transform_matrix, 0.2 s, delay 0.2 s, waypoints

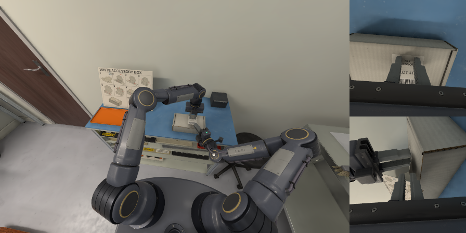R 492 -64 86, 86 50 -13, -13 -2 -99, 9. L 570 -42 78, 1 0 -100, 0 -100 0, 22. Base. Head 8 50. Camera 48 10 703, 63 9 -77, 14 -99 0
right matrix: 0.494 -0.132 0.860 0.492 -0.868 -0.023 0.495 -0.064 -0.046 -0.991 -0.126 0.086; gripper: 0.009
left matrix: 1.000 -0.004 0.006 0.570 -0.004 -1.000 -0.001 -0.042 0.006 0.001 -1.000 0.078; gripper: 0.022
base: 0.000 0.000 0.000
head: 0.139 0.880

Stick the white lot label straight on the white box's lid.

right matrix: 0.462 -0.433 0.774 0.474 -0.863 -0.018 0.505 -0.157 -0.205 -0.901 -0.382 0.136
left matrix: 1.000 -0.003 0.002 0.544 -0.003 -1.000 -0.001 -0.042 0.002 0.001 -1.000 0.078
